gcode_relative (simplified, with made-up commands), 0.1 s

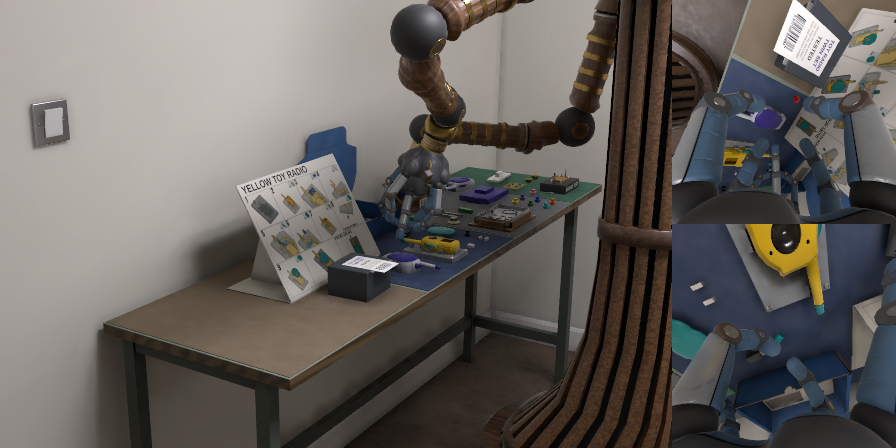R 548 94 48, 18 9 -98, 88 43 20, 20, tips 0 -20 163, 146 0 158, 0 20 163, -145 0 159. L 390 353 168, 33 12 -94, 22 96 20, 80, tips 0 50 179, 50 0 179, 0 -50 179, -50 0 179. Base. Camera -689 2228 783, 54 -79 -28, -83 -56 -1

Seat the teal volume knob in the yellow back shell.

T1 G91 G1 X0.1 Y0.2 Z-4.9 A0.0 B-0.2 C0.0 S19.8
T2 G91 G1 X0.0 Y0.0 Z0.0 A0.0 B0.0 C0.0 S79.5
